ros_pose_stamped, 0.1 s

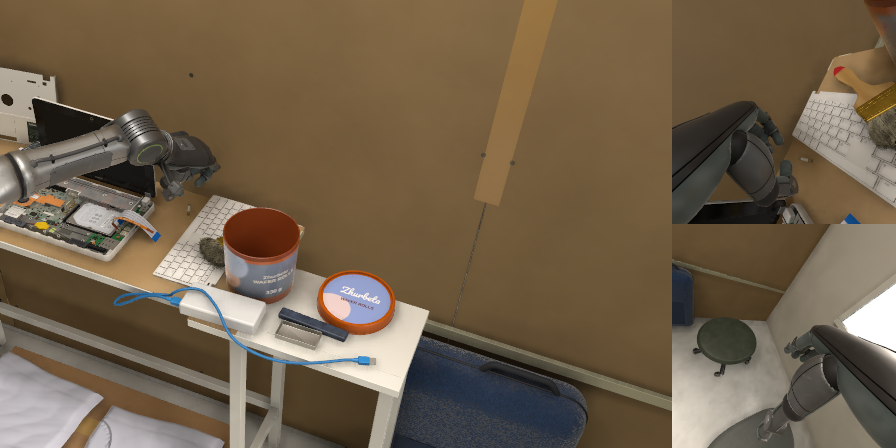R 688 -494 233, 0 0 -100, 100 0 0, 114, tips 18 -13 147, 25 124 148, 5 125 149, -15 125 145, -33 123 122. L 606 789 52, -4 30 -95, -95 -32 -6, 14, tips 20 -33 128, 21 -79 129, 8 -51 88, -12 -48 79, -26 -47 71. Camera 262 -434 1067, 37 66 -65, 90 -42 9
right_pose: {position: {x: 0.6876, y: -0.4942, z: 0.2331}, orientation: {x: -0.707, y: -0.707, z: 0.001, w: 0.000}}
right_gripper: {position: 0.1142}
right_thumb: {thumb_x: 0.0177, thumb_y: -0.0126, thumb_z: 0.1470}
right_index: {index_x: 0.0251, index_y: 0.1241, index_z: 0.1484}
right_middle: {middle_x: 0.0047, middle_y: 0.1246, middle_z: 0.1491}
right_ring: {ring_x: -0.0149, ring_y: 0.1251, ring_z: 0.1447}
right_little: {little_x: -0.0334, little_y: 0.1229, little_z: 0.1224}
left_pose: {position: {x: 0.6061, y: 0.7885, z: 0.0523}, orientation: {x: -0.805, y: 0.574, z: 0.104, w: 0.109}}
left_gripper: {position: 0.0144}
left_thumb: {thumb_x: 0.0203, thumb_y: -0.0328, thumb_z: 0.1278}
left_index: {index_x: 0.0207, index_y: -0.0787, index_z: 0.1294}
left_middle: {middle_x: 0.0076, middle_y: -0.0514, middle_z: 0.0882}
left_ring: {ring_x: -0.0117, ring_y: -0.0479, ring_z: 0.0789}
left_little: {little_x: -0.0256, little_y: -0.0467, little_z: 0.0711}

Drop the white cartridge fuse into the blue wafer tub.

right_pose: {position: {x: 0.6878, y: -0.4942, z: 0.2329}, orientation: {x: -0.707, y: -0.707, z: 0.001, w: 0.000}}
left_pose: {position: {x: 0.6059, y: 0.7935, z: 0.0187}, orientation: {x: -0.805, y: 0.573, z: 0.104, w: 0.111}}
left_gripper: {position: 0.0149}
left_thumb: {thumb_x: 0.0203, thumb_y: -0.0326, thumb_z: 0.1279}
left_index: {index_x: 0.0205, index_y: -0.0794, index_z: 0.1296}
left_middle: {middle_x: 0.0076, middle_y: -0.0515, middle_z: 0.0883}
left_ring: {ring_x: -0.0117, ring_y: -0.0481, ring_z: 0.0789}
left_little: {little_x: -0.0254, little_y: -0.0466, little_z: 0.0712}
